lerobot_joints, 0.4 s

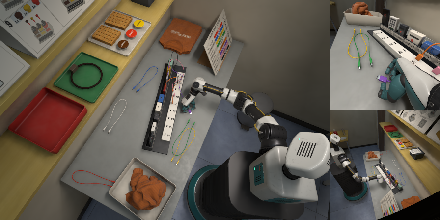R joints 11 55 69 98 -81 -45, 379 -472 -1, -24 38 -89, 85 53 0, 15, tips 17 25 106, 17 69 108, 6 43 75, -10 40 66, -22 39 59. Torso joints 355. Base. Camera 495 220 1352, 4 -45 -89, -99 -12 2
{"j1.pos": 11.4, "j2.pos": 55.4, "j3.pos": 68.6, "j4.pos": 98.5, "j5.pos": -81.2, "j6.pos": -44.7, "grip.pos": 16, "thumb_x.pos": 17.0, "thumb_y.pos": 25.5, "thumb_z.pos": 106.3, "index_x.pos": 17.4, "index_y.pos": 68.5, "index_z.pos": 107.6, "middle_x.pos": 6.0, "middle_y.pos": 43.0, "middle_z.pos": 74.6, "ring_x.pos": -10.2, "ring_y.pos": 40.1, "ring_z.pos": 65.6, "little_x.pos": -21.6, "little_y.pos": 39.1, "little_z.pos": 59.4, "t1.pos": 354.9, "forward.pos": 0.0, "left.pos": 0.0, "turn_left.pos": 0.0}

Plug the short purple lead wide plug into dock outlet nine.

{"j1.pos": 11.8, "j2.pos": 54.9, "j3.pos": 67.9, "j4.pos": 98.0, "j5.pos": -81.4, "j6.pos": -45.1, "grip.pos": 16, "thumb_x.pos": 17.1, "thumb_y.pos": 25.4, "thumb_z.pos": 105.9, "index_x.pos": 17.4, "index_y.pos": 68.6, "index_z.pos": 107.6, "middle_x.pos": 6.0, "middle_y.pos": 43.1, "middle_z.pos": 74.7, "ring_x.pos": -10.2, "ring_y.pos": 40.0, "ring_z.pos": 65.6, "little_x.pos": -21.1, "little_y.pos": 39.6, "little_z.pos": 58.5, "t1.pos": 354.9, "forward.pos": 0.0, "left.pos": 0.0, "turn_left.pos": 0.0}
